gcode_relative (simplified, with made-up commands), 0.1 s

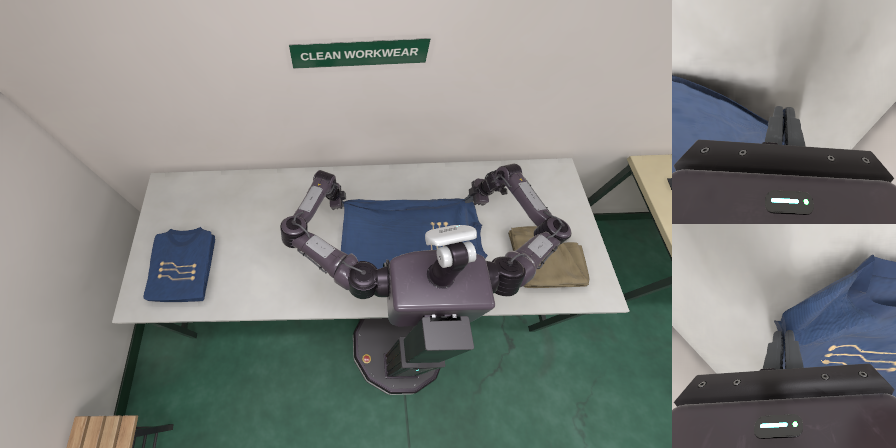R 562 -302 90, 13 26 -96, -99 3 -13, 3. L 565 294 90, 13 -25 -96, 99 3 13, 3. Base. Camera -255 270 1554, 44 3 -90, -2 -100 -4

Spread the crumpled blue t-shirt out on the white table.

T1 G91 G1 X10.5 Y0.4 Z-8.5 A-1.1 B0.0 C0.1 S0.0
T2 G91 G1 X10.8 Y0.3 Z-8.5 A0.9 B-0.2 C0.0 S0.7
